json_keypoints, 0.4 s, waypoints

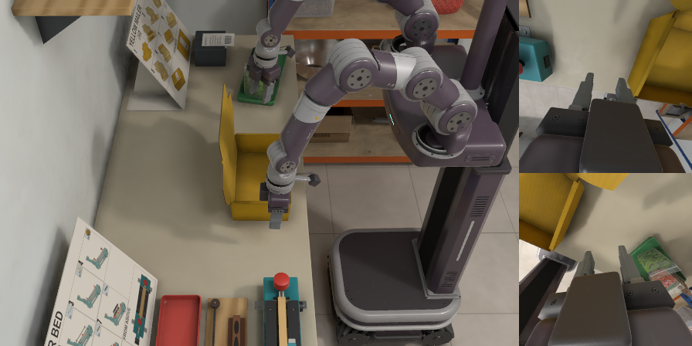R 498 -168 153, 11 -2 -99, 66 -74 9, 46. L 470 281 114, 7 0 -100, -2 -100 0, 42. Base. Camera 532 1272 1344, -2 -68 -73, -100 2 0
{"right": {"points": [484.9, -165.7, 271.9, 476.3, -144.0, 149.7, 519.7, -192.7, 155.6]}, "left": {"points": [461.9, 281.1, 233.9, 469.6, 250.1, 114.2, 470.9, 312.1, 114.3]}, "base": [0.0, 0.0, 0.000]}

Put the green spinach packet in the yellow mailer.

{"right": {"points": [491.6, -218.4, 276.5, 472.1, -205.9, 154.2, 533.0, -231.2, 159.8]}, "left": {"points": [461.8, 281.3, 233.6, 469.6, 250.3, 113.9, 470.9, 312.2, 114.0]}, "base": [-0.1, 0.1, 0.000]}
